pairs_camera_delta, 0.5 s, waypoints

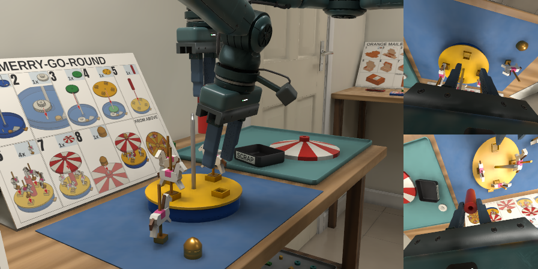R 4 -89 850, 2 98 21, -59 18 -79, 27. L 28 36 703, -18 92 35, -60 18 -78, 42. Base. Camera 293, -1 -98 -22

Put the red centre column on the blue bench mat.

R: position x=+13 y=+70 z=+81 rotation rx=+0.2 ry=+0.0 rz=+0.1 grip=-27 | L: position x=+7 y=-3 z=+13 rotation rx=+0.5 ry=+0.3 rz=+0.4 | base forward=+0 left=+0 turn_left=+0.0
